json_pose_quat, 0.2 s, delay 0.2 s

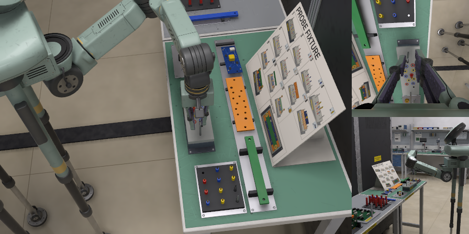R 521 -335 951, 0 0 -100, -91 41 0, 20. Camera 201 -952 1918, 23 55 -81, 89 -45 -6
{"arm": {"position": [0.521, -0.335, 0.951], "rotation": [0.001, 0.541, -0.841, 0.000], "gripper": 0.020}}

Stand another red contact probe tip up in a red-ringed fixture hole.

{"arm": {"position": [0.487, -0.423, 0.928], "rotation": [0.002, 0.521, -0.854, 0.000]}}
